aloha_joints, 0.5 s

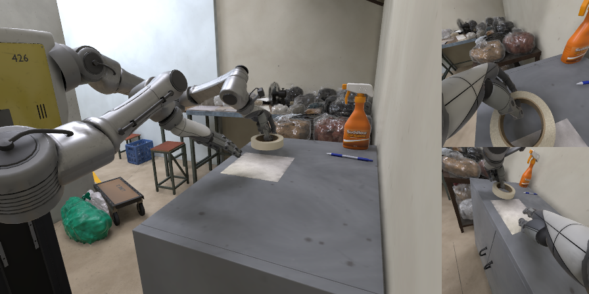R joints 69 4 -60 93 -138 74 -121, 441 285 952, -14 19 -97, 78 62 1, 40, tips 30 104 101, 29 155 104, 5 166 110, -19 157 105. L joints 7 65 6 104 -151 90 -75, 561 600 940, 44 -4 -90, -1 -100 4, 5, tips 17 -34 122, 20 -60 123, 7 -49 68, -11 -47 60. Torso joints 738. Camera 848 -335 1224, -45 84 -30, 89 46 -5
[0.115, 1.137, 0.111, 1.810, -2.643, 1.575, -1.315, 0.05, 0.017, -0.034, 0.122, 0.020, -0.060, 0.123, 0.007, -0.049, 0.068, -0.011, -0.047, 0.060, 1.196, 0.075, -1.050, 1.624, -2.406, 1.291, -2.119, 0.38, 0.030, 0.104, 0.101, 0.029, 0.155, 0.104, 0.005, 0.166, 0.110, -0.019, 0.157, 0.105, 0.738]

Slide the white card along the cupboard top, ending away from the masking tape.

[0.095, 1.111, 0.083, 1.777, -2.680, 1.517, -1.299, 0.00, 0.019, -0.052, 0.115, 0.023, -0.043, 0.113, 0.007, -0.048, 0.068, -0.011, -0.047, 0.060, 1.197, -0.011, -1.121, 1.517, -2.456, 1.246, -2.127, 0.38, 0.030, 0.104, 0.101, 0.029, 0.155, 0.104, 0.005, 0.166, 0.110, -0.019, 0.156, 0.105, 0.739]
